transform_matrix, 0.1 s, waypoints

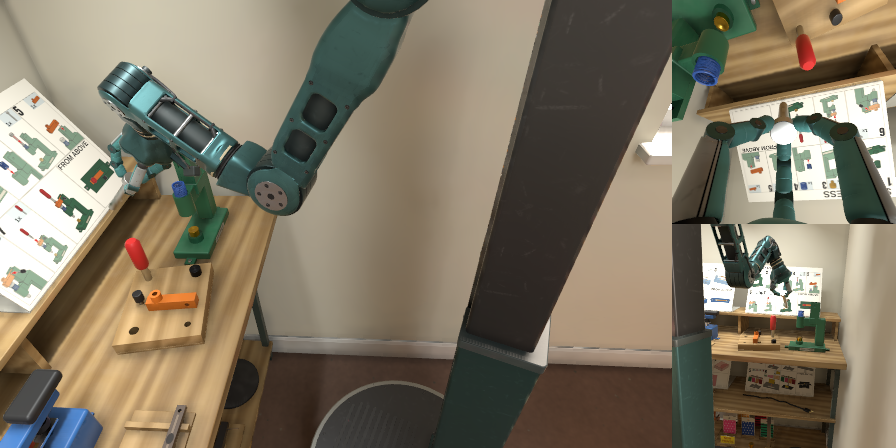R 595 17 1089, 61 13 -78, 29 88 38, 26, tips 0 -22 152, 18 11 151, -18 10 152. Base. Camera -69 479 1543, 33 -69 -65, -91 -41 -4
matrix: -0.737 0.290 0.611 0.595 0.458 0.879 0.135 0.017 -0.498 0.379 -0.780 1.089; gripper: 0.026; thumb: 0.000 -0.022 0.152; index: 0.018 0.011 0.151; middle: -0.018 0.010 0.152
base: 0.000 0.000 0.000

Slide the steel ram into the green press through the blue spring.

matrix: -0.802 0.226 0.552 0.595 0.335 0.937 0.103 0.007 -0.494 0.267 -0.827 1.098; gripper: 0.011; thumb: 0.000 -0.007 0.145; index: 0.001 0.000 0.141; middle: 0.000 -0.002 0.141
